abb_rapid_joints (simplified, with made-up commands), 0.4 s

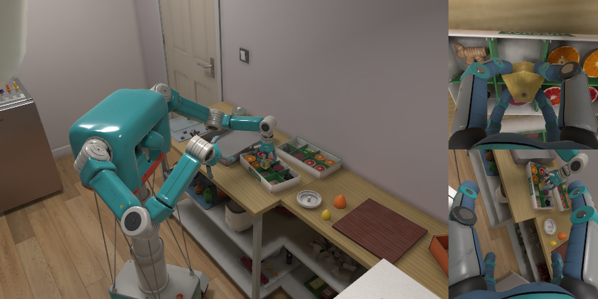R joints 59 44 -22 106 105 -85 67, 426 -95 410, -5 77 -64, 100 3 -4, 126, tips 0 -73 123, 72 0 123, 0 72 123, -72 0 123. L joints 42 34 -18 68 44 -103 14, 532 370 94, -4 -2 -100, -100 -1 4, 41, tips 0 27 123, 27 0 123, 0 -28 123, -28 0 123. Torso joints 524. Base. Camera 801 -1170 1172, -25 80 -54, 96 28 -3
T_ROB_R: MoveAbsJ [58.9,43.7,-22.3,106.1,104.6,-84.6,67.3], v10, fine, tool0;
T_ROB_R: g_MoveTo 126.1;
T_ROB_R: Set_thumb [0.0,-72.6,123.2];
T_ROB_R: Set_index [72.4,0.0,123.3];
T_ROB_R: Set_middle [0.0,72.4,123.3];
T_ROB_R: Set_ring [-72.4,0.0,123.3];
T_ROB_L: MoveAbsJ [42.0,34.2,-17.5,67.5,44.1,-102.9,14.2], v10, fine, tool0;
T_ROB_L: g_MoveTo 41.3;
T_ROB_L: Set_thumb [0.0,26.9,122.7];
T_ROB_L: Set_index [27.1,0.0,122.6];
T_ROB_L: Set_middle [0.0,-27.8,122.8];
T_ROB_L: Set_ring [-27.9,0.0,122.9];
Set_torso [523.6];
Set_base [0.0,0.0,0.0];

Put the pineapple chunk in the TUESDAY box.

T_ROB_L: MoveAbsJ [42.2,33.6,-17.6,66.2,44.7,-102.4,13.1], v20, fine, tool0;
T_ROB_L: g_MoveTo 26.5;
T_ROB_L: Set_thumb [0.0,22.7,121.5];
T_ROB_L: Set_index [22.2,-2.0,120.8];
T_ROB_L: Set_middle [-3.0,-18.8,119.8];
T_ROB_L: Set_ring [-18.4,-2.0,119.9];
Set_base [-0.3,0.0,0.0];
